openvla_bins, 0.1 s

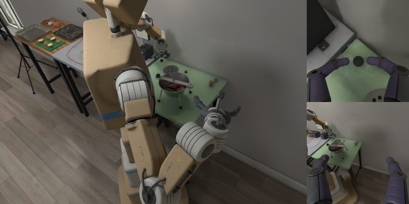R 225 5 788, 29 -35 89, 95 24 -21, 126, tips 0 -74 146, 0 74 147. L 65 -353 1796, 4 20 98, 99 -14 -1, 34, tips 0 26 130, 0 -25 130. Base. Camera 1046, -10 -70 -70

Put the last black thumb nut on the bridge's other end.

128 128 128 128 128 128 255 128 128 128 128 128 128 128 132 131 128 128 128 69 128 128 128 128 128 128 128 128 128
